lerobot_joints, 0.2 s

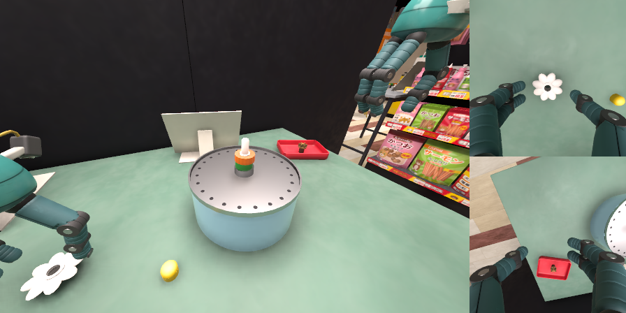R joints 71 87 -49 115 96 -92 -43, 417 -331 195, 0 0 -100, 0 100 0, 62, tips 0 -40 146, 12 39 147, -12 39 147. L joints 80 70 -82 130 -105 74 -10, 345 201 48, 1 0 -100, 0 -100 0, 70, tips 0 44 146, 12 -43 147, -12 -43 147. Torso joints 460. Base. Head -11 30. Camera 195 -17 251, 85 -16 -50, -19 -98 0
{"right_j1.pos": 71.5, "right_j2.pos": 86.6, "right_j3.pos": -48.8, "right_j4.pos": 114.9, "right_j5.pos": 96.3, "right_j6.pos": -92.2, "right_j7.pos": -43.4, "right_grip.pos": 49, "right_thumb_x.pos": 0.0, "right_thumb_y.pos": -40.2, "right_thumb_z.pos": 145.5, "right_index_x.pos": 11.5, "right_index_y.pos": 38.8, "right_index_z.pos": 146.5, "right_middle_x.pos": -11.5, "right_middle_y.pos": 39.0, "right_middle_z.pos": 146.9, "left_j1.pos": 80.0, "left_j2.pos": 70.1, "left_j3.pos": -82.4, "left_j4.pos": 130.1, "left_j5.pos": -105.2, "left_j6.pos": 73.7, "left_j7.pos": -10.3, "left_grip.pos": 55, "left_thumb_x.pos": 0.0, "left_thumb_y.pos": 44.1, "left_thumb_z.pos": 145.6, "left_index_x.pos": 11.5, "left_index_y.pos": -42.6, "left_index_z.pos": 146.6, "left_middle_x.pos": -11.5, "left_middle_y.pos": -43.1, "left_middle_z.pos": 146.5, "t1.pos": 460.3, "forward.pos": 0.0, "left.pos": 0.0, "turn_left.pos": 0.0, "pan.pos": -10.7, "tilt.pos": 30.1}

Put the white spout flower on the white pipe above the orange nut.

{"right_j1.pos": 71.5, "right_j2.pos": 86.7, "right_j3.pos": -48.8, "right_j4.pos": 114.9, "right_j5.pos": 96.3, "right_j6.pos": -92.2, "right_j7.pos": -43.4, "right_grip.pos": 50, "right_thumb_x.pos": 0.0, "right_thumb_y.pos": -40.4, "right_thumb_z.pos": 145.5, "right_index_x.pos": 11.5, "right_index_y.pos": 39.1, "right_index_z.pos": 146.6, "right_middle_x.pos": -11.5, "right_middle_y.pos": 39.8, "right_middle_z.pos": 146.9, "left_j1.pos": 78.0, "left_j2.pos": 68.6, "left_j3.pos": -83.4, "left_j4.pos": 128.9, "left_j5.pos": -108.0, "left_j6.pos": 72.7, "left_j7.pos": -9.9, "left_grip.pos": 51, "left_thumb_x.pos": 0.0, "left_thumb_y.pos": 41.1, "left_thumb_z.pos": 145.6, "left_index_x.pos": 11.5, "left_index_y.pos": -40.6, "left_index_z.pos": 146.6, "left_middle_x.pos": -11.5, "left_middle_y.pos": -40.1, "left_middle_z.pos": 146.5, "t1.pos": 460.2, "forward.pos": 0.0, "left.pos": -0.2, "turn_left.pos": 0.0, "pan.pos": -10.5, "tilt.pos": 30.0}
